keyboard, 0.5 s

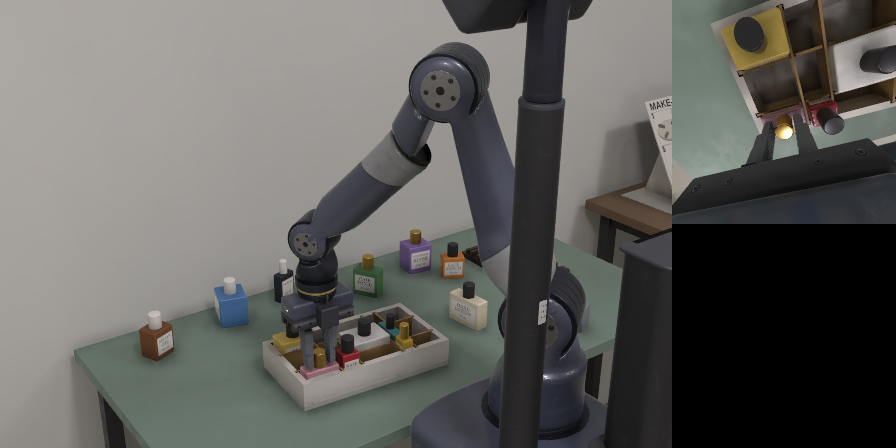R -43 819 1346, 1 100 0, 87 0 49, 29. Base. Camera 899, -1 39 92, 100 2 0

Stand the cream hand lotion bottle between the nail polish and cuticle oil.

> d8 r40 w7
